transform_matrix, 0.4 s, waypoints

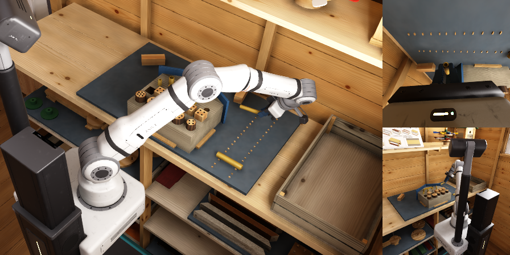R 610 -282 987, 10 55 -83, -99 -2 -13, 13. Base. Camera -523 -658 2049, 60 36 -71, 58 -81 9
matrix: 0.084 -0.991 0.100 0.610 -0.835 -0.015 0.550 -0.282 -0.544 -0.130 -0.829 0.987; gripper: 0.013
base: 0.000 0.000 0.000

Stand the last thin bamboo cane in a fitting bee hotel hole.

matrix: 0.048 -0.976 0.214 0.573 -0.990 -0.017 0.142 -0.190 -0.135 -0.219 -0.966 1.096; gripper: 0.000
